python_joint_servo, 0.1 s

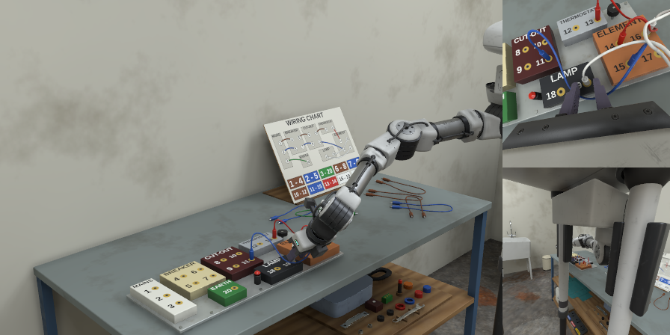R joints -63 90 -118 45 71 -91 119, 471 652 63, 68 -11 -73, -14 -99 1, 26. Torso joints 670. Base. Camera -545 1742 772, 70 -65 -30, -68 -73 -2
arm.servo_j([-1.099, 1.570, -2.055, 0.791, 1.247, -1.588, 2.083])
arm.gripper.move(0.026)
torso.move(0.670)
base.move(0.000, 0.000, 0.000)

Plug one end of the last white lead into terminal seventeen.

arm.servo_j([-1.123, 1.620, -2.022, 0.834, 1.266, -1.662, 2.104])
torso.move(0.672)
